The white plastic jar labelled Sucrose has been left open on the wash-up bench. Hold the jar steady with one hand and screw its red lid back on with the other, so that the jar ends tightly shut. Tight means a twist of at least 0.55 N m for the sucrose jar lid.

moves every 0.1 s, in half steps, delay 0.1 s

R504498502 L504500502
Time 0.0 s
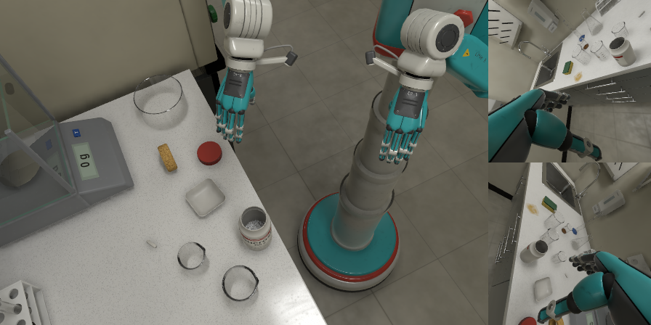C561 R485640347500600500467500406063t510492581i514569582m503570583r492570580l481569568e486603417 L542642337500600500533500594063t510508581i514431582m503430583r492430580l481431568e594633355

Lt500501500i500498500
Lt500505498i500493497m500496498r500498499
Lt500511494i500488493m500490494r500493496l500496498
Lt499514491i500482488m500487492r500487492l499492494
Lt500512490i500489491m500488492r500486491l498488490
Li500492493m500491493r500491494l498489489
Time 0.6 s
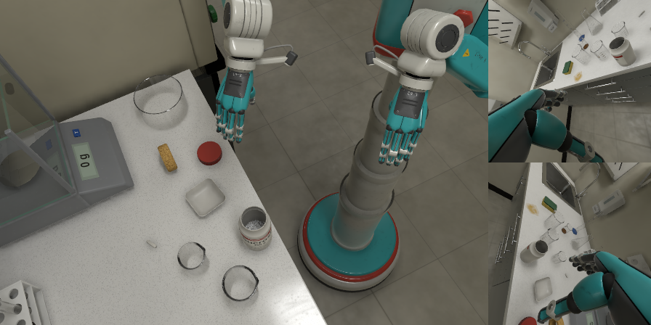C561 R485640347500600500467500406063t510492581i514569582m503570583r492570580l481569568e486603417 L542642337500600500533500594063t510518576i514420577m503421578r492423576l481428566e594633355

Li500495495r500494495l499493492
hold
Li500497496
hold
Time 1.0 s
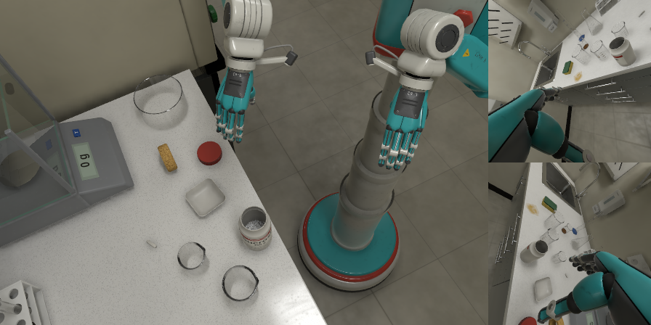C561 R485640347500600500467500406063t510492581i514569582m503570583r492570580l481569568e486603417 L542642337500600500533500594063t510525569i514413572m503413571r492412569l480419556e594633355

hold
hold
R501496503 L498496499500500504500t500497503i500509505m500505504r500505504l501504505
R498494505 L495492496502500510500t500496504i500509505
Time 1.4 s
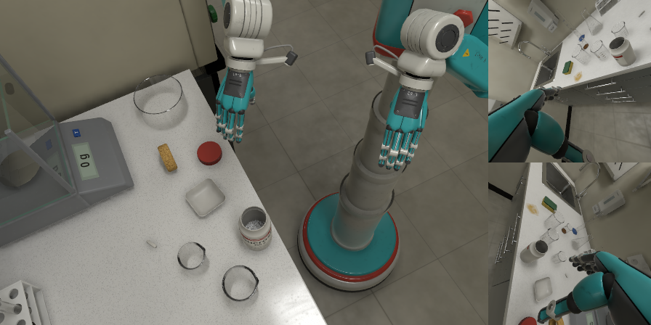C561 R485640347500600500467500406063t510492581i514569582m503570583r492570580l481569568e486603418 L542642337500600500533500594063t510525569i514413572m503413571r492412568l480418556e594633355

R494492508500502500500 L493488492504502515500t500496504i500507504m500504504r500505504l501504505
R493488510 L489486491506502520500i501501500m500504504r500505504
R491486511500502500500 L484482486506502525500i501499498m500504503r500505503
R487484514500502500500 L481480485508502530500t500498502i500498498m500504502
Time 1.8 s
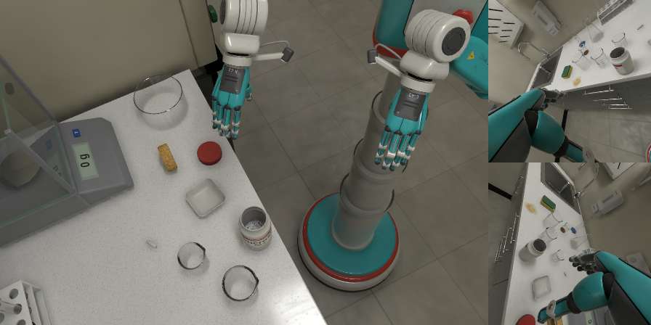C561 R483639348500600500466500406063t510492581i514569582m503570583r492570580l481569568e486602419 L539640335490599503534501594063t510520574i513424579m503418576r492418573l481423561e594633355

R484482515499504502500 L477478483509502533500t500497502i500498498
R484480517499504502500 L474476480509502533500t500497502i500498498
R481478518500504500500 L472474479509502533500i500498498e496496480
R481478518 L471474478508502535500i500498498e501492470
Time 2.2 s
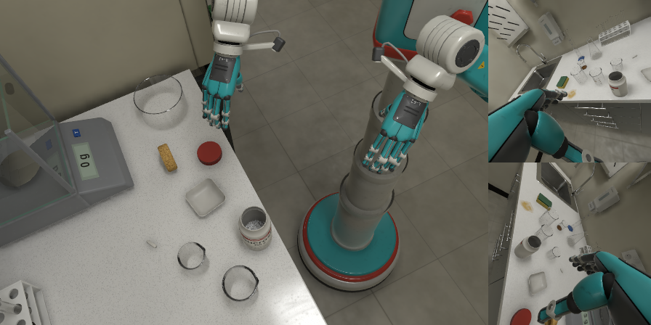C561 R479635351500600499463499407063t510492581i514569582m503570583r492570580l481569568e488601422 L532634330465593511535502594063t510517576i514424579m503421578r492421575l481423561e594633353

R481478518500504500500 L471474478508502535500i500498498e504492467
R481478518 L471474478508502535500i500498498e505490469
R481478518500504500500e511512505 L472476479511502534500i500498498e504490471
R481478518e510514502 L472474479511502534500i500498498e502490470
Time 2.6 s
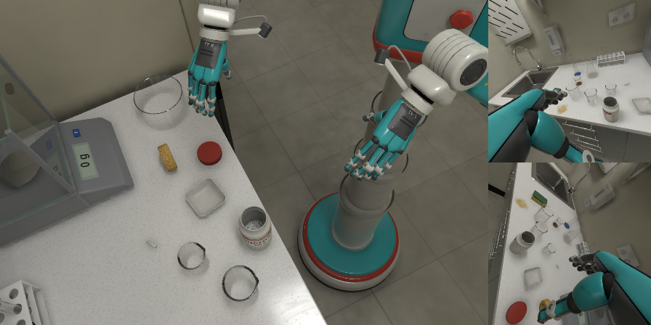C561 R474630355500600500461500408063t510492581i514569582m503570583r492570580l481569568e490602424 L525629326444581517536505593063t510516577i513424579m503422578r492421575l481423561e595631347

R481478518500504500500 L471474478508502535500i501497497e502490472
R481476518 L470476480508502535500i501497497e501488474
R483478519500504500500 L470476480508504535500i500497497e498488475
R483478519 L470476480509504533500i500498498e495488476
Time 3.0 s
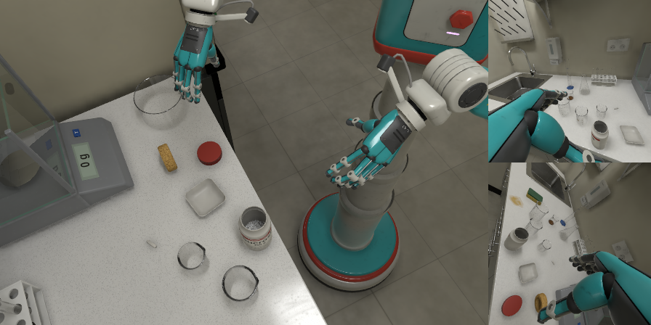C561 R470626358500600500459500409063t510492581i514569582m503570583r492570580l481569568e491602425 L518624321428566523536507593063t510516577i514424579m503422578r492421575l481423561e596629342

R481478518501504503500 L472476479509502533500i500498498e495488478
R481478518 L472476481509502533500i500498498e493488481
R484480515500502500500 L475478482509502533500i500498498e490492489
R487482514500504500500 L477480483509502533500i500498498e486496496
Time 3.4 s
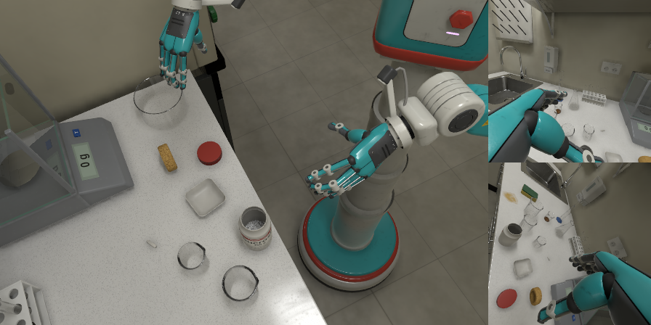C561 R465621362500600500457500410063t510492581i514569582m503570583r492570580l481569568e491601425 L510618316414542529536510593063t510516577i514424579m503422578r492421575l481423561e594626337

R490484513 L480484486509502528500i500498498e484498497
R490486513500502500500 L483486488506500525500i500498498e484496497
R491488511500502500500 L487488490504500520500i500498498e484496497
R494490508 L488488492504500515500i500498498
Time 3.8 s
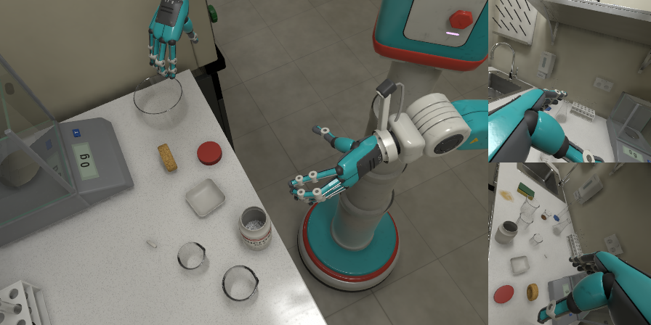C561 R462619364500600500455500411063t510492581i514569582m503570583r492570580l481569568e491601425 L506615313408524532535511593063t510516577i513424579m503422578r492421575l481423561e592626337

R497492507500502500500 L492490494504502511500i501498498
R498494505 L495492498501502507500i501497497
Li500497497
L502496501i500497497
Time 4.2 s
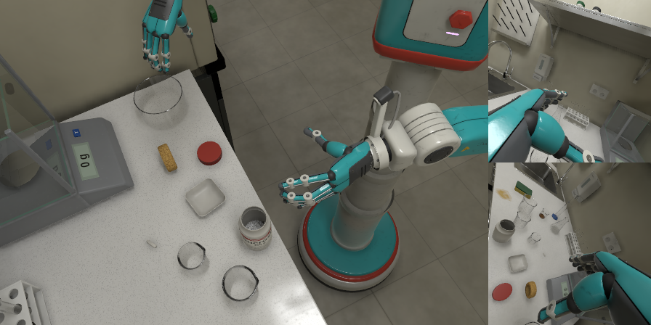C561 R460617365500600500454500411063t510492581i514569582m503570583r492570580l481569568e491601425 L503613312407516533535512593063t510516577i514424579m503422578r492421575l481423561e590625336

Li500498498
Li500498498
L504500502i500498498
Li500498498
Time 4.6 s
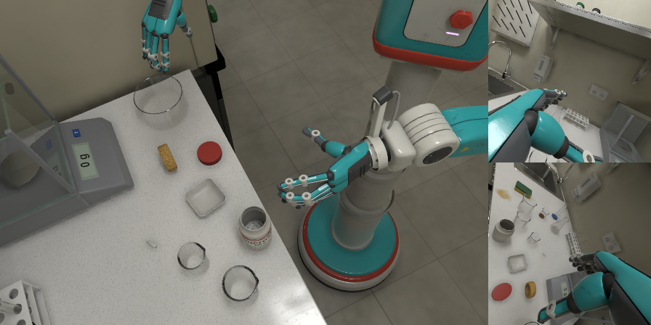C561 R460617365500600500454500411063t510492581i514569582m503570583r492570580l481569568e490601425 L503612312407516533535512593063t510516577i514424579m503422578r492421575l481423561e590625336

Li500498498
R505496502 Li500498498
R507496503 Li500498498
Li500498498
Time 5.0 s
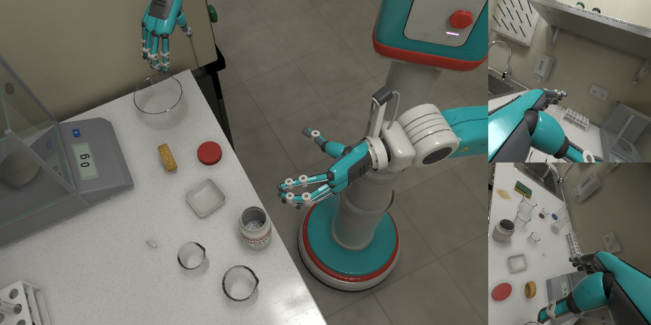C561 R460617365500600500454500411063t510492581i514569582m503570583r492570580l481569568e491601425 L503613312407516533535512593063t510516577i513424579m503422578r492421575l481423561e590625336

Li501498498
Li501497497
Li500497497
R504500502 L504500502i500498497
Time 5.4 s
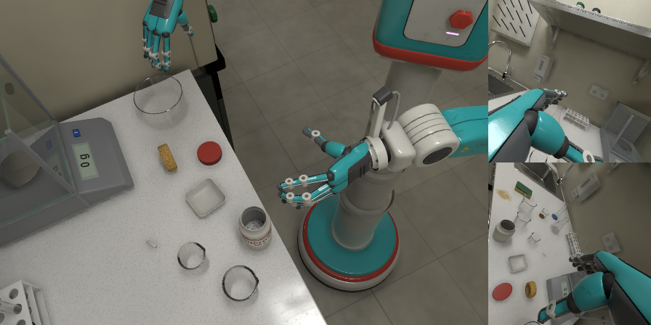C561 R460617365500600500454500411063t510492581i514569582m503570583r492570580l481569568e491601426 L503613312407516533535512593063t510516577i514424579m503422578r492421575l481423561e590625336

R504506502e500512496 L504506502i500498498e494508504
R504514502e499526493 L504516502e493520506
R503524503e499538493 L504524502e493530506
R504532502e499544493 L504532502e493538506
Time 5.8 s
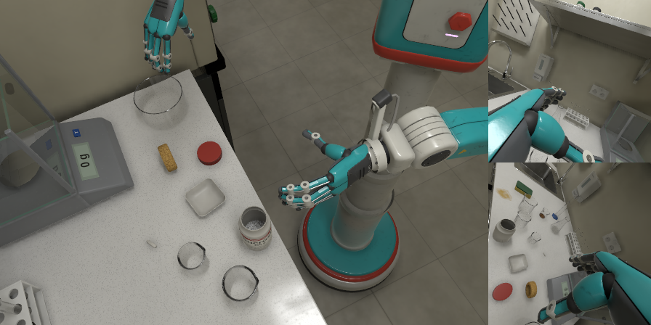C561 R460619365500600500454500411063t510492581i514569582m503570583r492570580l481569568e491604425 L503614312407516533535512593063t510516577i514422577m503422578r492421575l481423561e589627336

R504540502e499550493 L504540502e493544506
R504548502e501554494 L504548502e496546505
R504552502e502554495 L504552502e496546505
R504548502e502552495 L504548502e496544505
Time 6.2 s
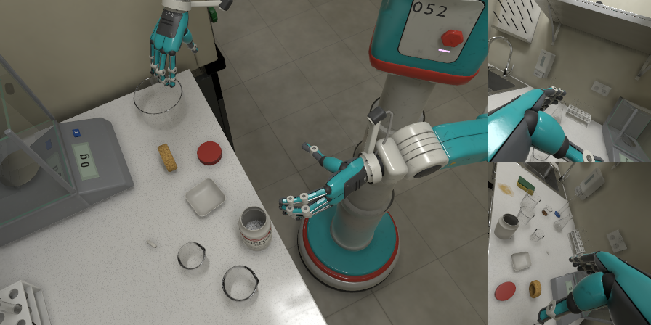C561 R460628366500600500454500411063t510492581i514569582m503570583r492570580l481569568e491614424 L503623312407516533535512593063t510516577i514422577m503422578r492421575l481423561e589636338

R504542502e501548494 L504542502e495542502
R502540501e498546495 L504540502e495542502
R502538501e498544495 L503538503e495542502
R504540502e500544496 L503540503e495542502
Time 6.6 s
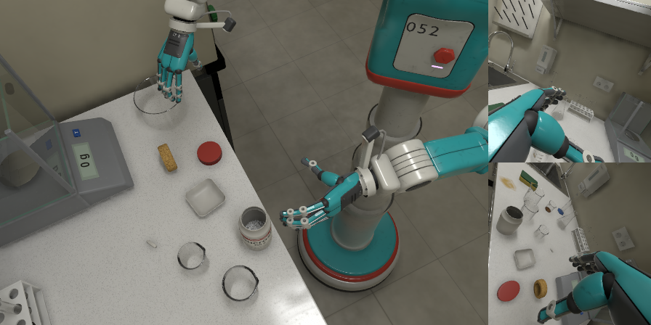C561 R460638365500600500454500411063t510492581i514569582m503570583r492570580l481569568e492625423 L503633312407516533535512593063t510516577i514422577m503422578r492421575l481423561e588646339

R504538502e499544497 L504538502e496542500
R504540502e500544496 L504540502e496544500
R504540502e498544495 L502540501e495544502
R504542502e500546496 L502542501e495544502
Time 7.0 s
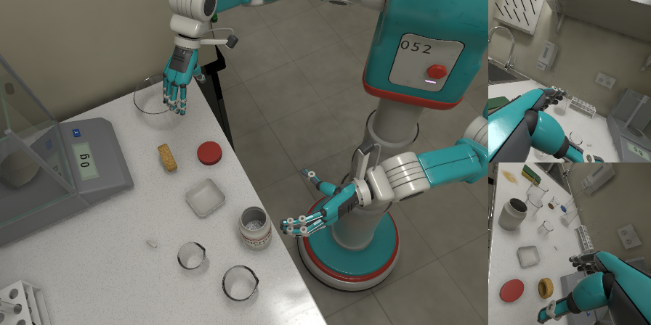C561 R460646365500600500454500411063t510492581i514569582m503570583r492570580l481569568e492634422 L503642312407516533535512593063t510516577i514422577m503422578r492421575l481423561e588655339

R504540502e498546495 L504540502e496544500
R504542502e498546495 L504542502e497544501
R502540501e498544495 L504540502e495544502
R502540501e500544496 L504542502e495544502
